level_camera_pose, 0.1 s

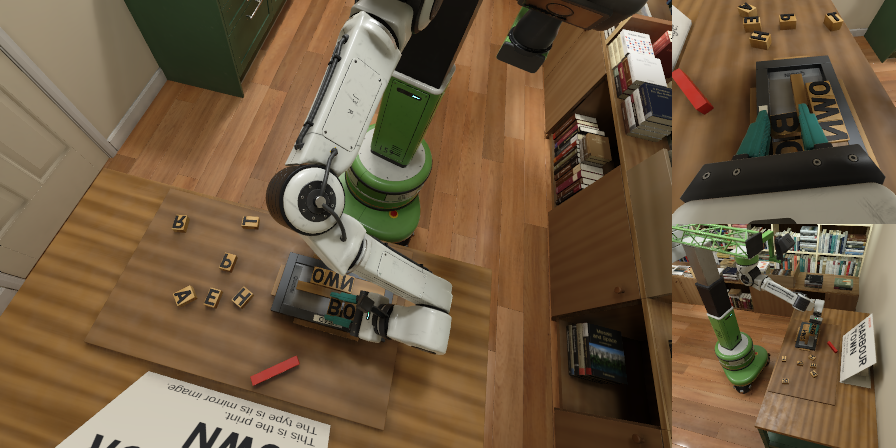R 38 736 120, -75 60 29, 25 -14 96, 41. Base. Camera 794, 5 91 41, 100 -6 0
R509684280425560529525486596041 B500500500

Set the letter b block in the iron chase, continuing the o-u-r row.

R510684279425561527525489596031
